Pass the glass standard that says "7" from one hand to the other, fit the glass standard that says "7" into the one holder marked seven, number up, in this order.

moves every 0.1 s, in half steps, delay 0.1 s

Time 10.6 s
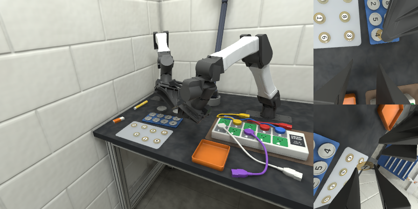C524 R514579435490564424540432438031 L516582424464587533573505568048

hold
R502496499 L494514513506500499500
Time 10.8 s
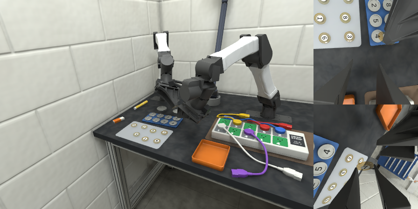C524 R514578435490563423538432438031 L516582425464587533572504569048

L488502530506508506500
R503496498497500499500 L479490550504518511500
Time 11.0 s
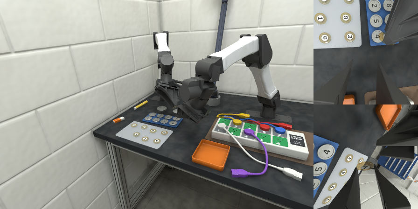C524 R514578435490563423538431438031 L516582425463587533572504569048

L474484569505524516500
L474480581509528518500
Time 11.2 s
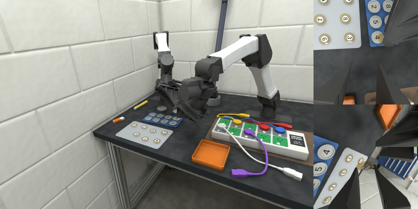C524 R514578435490563423538431438031 L515581426463587533573505568048

L477480574507526516500
L482482564509522515500
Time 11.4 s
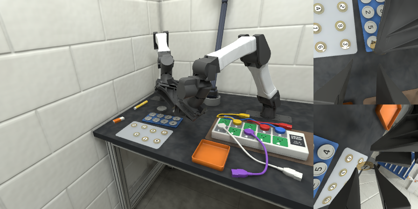C524 R514578435490563423538431438031 L513580431463585536577506564048

L486486548507516512500
L491488536506512510500
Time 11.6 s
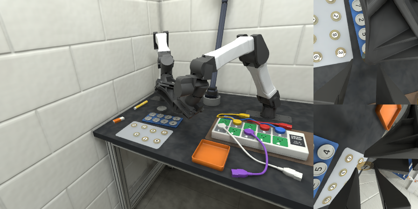C524 R514578435490563423538431438031 L512580435462584539579507561048

hold
hold
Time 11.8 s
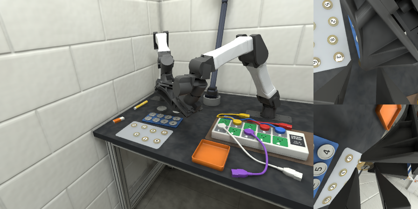C524 R514578435490563423538431438031 L511579438462583542581509558048

hold
hold
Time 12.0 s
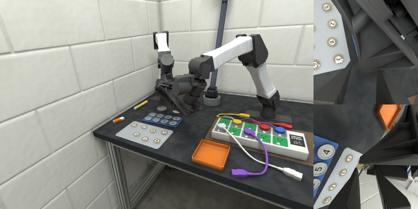C524 R514578435490563423538431438031 L511578439461582542582509557048

L500494504504502502500
L501490497507500503500
L500490496
L499490498508500502500
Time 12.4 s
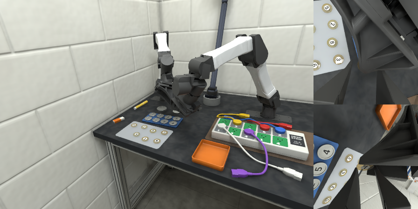C524 R514578435490563423538431438031 L511578439461582542582509557048

hold
hold
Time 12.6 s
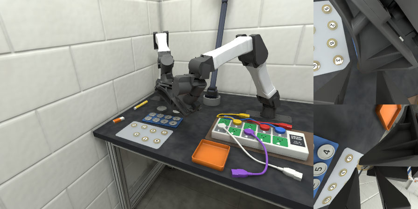C524 R514578435490563423538431438031 L511578439461581543581509557048

hold
hold
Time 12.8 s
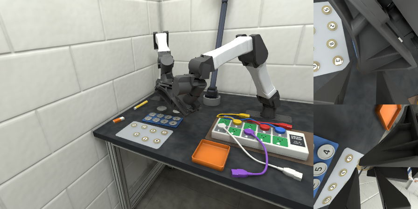C524 R514578435490563423538431438031 L511578439461581544581509557048

L499496498503500501497
L500498500501500502496
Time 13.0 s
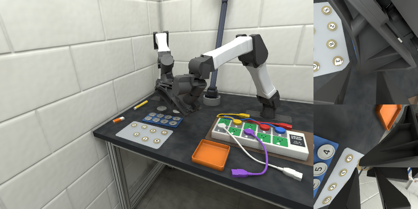C524 R514578435490563423538431438031 L511577439461581544581509557048

hold
L500498500501500502497
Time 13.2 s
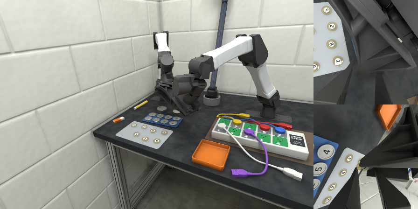C524 R514578435490563423538431438031 L511577439461581544581509557044

L502498499
L502498499501500502497
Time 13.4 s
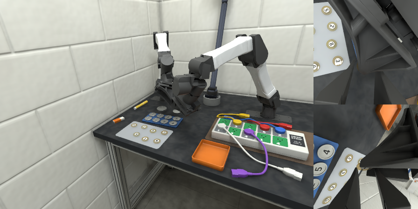C524 R514578435490563423538431438031 L511577439461581544581509557041

hold
L502496499503500501497
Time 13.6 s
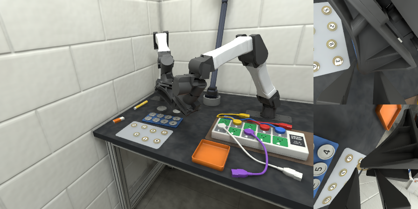C524 R514578435490563423538431438031 L511577439461581544581509557038

hold
L502496499503500501497
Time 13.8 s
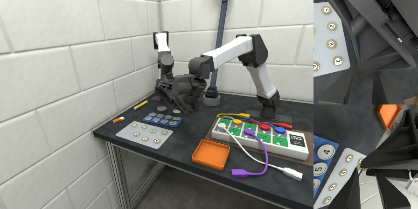C524 R514578435490563423538431438031 L511577439461581544581509557035

hold
L502496499503500501497
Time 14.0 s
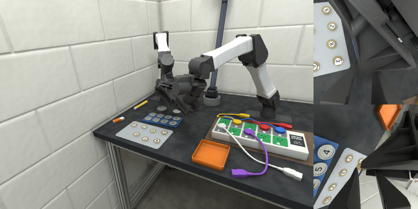C524 R514578435490563423538431438031 L511577439461581544581509557032

R503496498497500499513
hold
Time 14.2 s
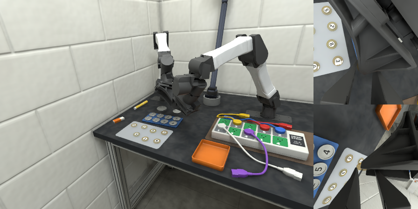C524 R514578435490563423538431438032 L511577439460581544581509557031

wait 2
R501494502
R498484515503498501500
R488472530505494501500
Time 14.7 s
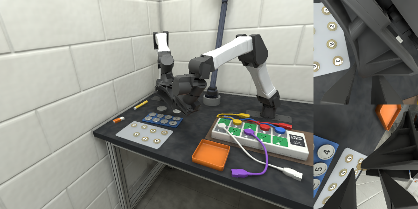C524 R514578435490563423538431438044 L511577439460581544581509557031

R470448543505496501500
R451424543499500503500
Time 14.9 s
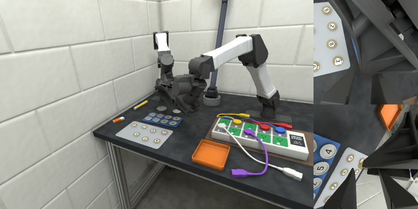C524 R513578436490565424538432437044 L511577439460581544581509557031

R426402528490508503500
R409398512485516506500
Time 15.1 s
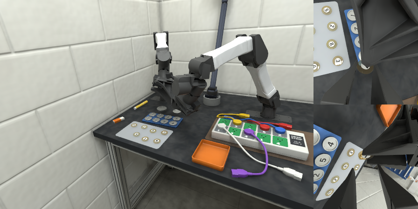C524 R510574439489565424538432437044 L511577439460581544581509557031

R397412499486522508500
R390424491488526507500
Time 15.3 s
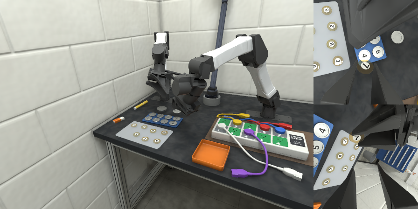C524 R502565439484560422535429439044 L511577439460581544581509557031

R384424485483528510500
R380416483479528512500
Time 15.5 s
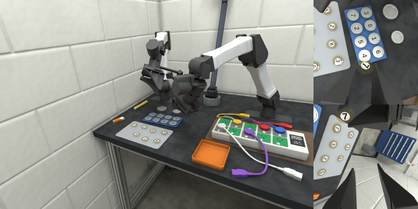C524 R493559439476557421532428439044 L511577439460581544581509557031

R373418487479530515500
R369416492478532518500 L497498499500500500500
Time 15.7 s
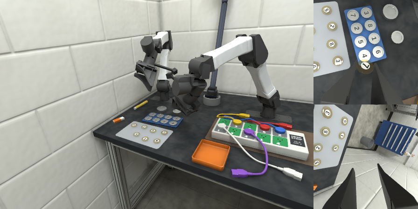C524 R486556438470554421529426439044 L511577439460581544581509557031

R369418499479532519500 L472508500492498502500
R373420506481532518500 L440518505484498505500
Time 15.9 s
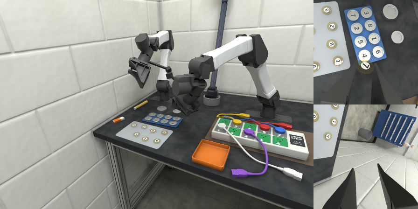C524 R475550438460549422525424440044 L511577439461581544582509557031

R381424510485530518500 L402528512475498508500
R389428513487528517500 L370540524468500512500
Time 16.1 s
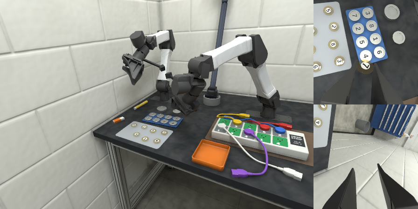C524 R468546439454545424523423440044 L510578440461581543581509557031

R404434515489524516500 L356552539466502513500
R417442517489520513500 L356558548467502515500
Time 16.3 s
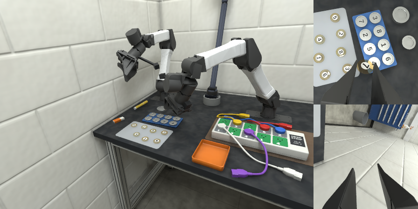C524 R460542440447542426521422441044 L502579441458582538582516556031

R435454516493516511500 L368560555470500516500
R450462514494512510500 L382560561475500517500
